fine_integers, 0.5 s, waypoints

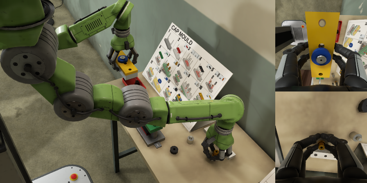R 589 -389 40, 0 0 -100, -16 99 0, 0, tips 18 -7 146, 18 6 146, -18 16 147, -18 -15 146. L 456 94 182, 0 0 -100, 100 -3 0, 49, tips 18 33 146, 18 -32 146, -18 -32 146, -18 33 146. Base. Camera 35 -767 920, 37 63 -68, 87 -48 2
58900,-38852,3996,-2488,31302,66,0,1829,-733,14602,1842,566,14602,-1842,1643,14664,-1842,-1485,14642,45578,9404,18231,-22541,-21814,15,4890,1824,3268,14598,1842,-3222,14625,-1842,-3216,14609,-1842,3279,14592,0,0,0

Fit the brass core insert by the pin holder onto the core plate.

51024,-27592,13617,-4062,31142,69,0,1829,-482,14488,1842,159,14407,-1842,1112,14478,-1842,-918,14470,45491,9461,18535,-22551,-21824,4,3424,1831,-266,13214,1842,1568,12245,-1842,1572,12228,-1842,-1558,12305,1,0,-3
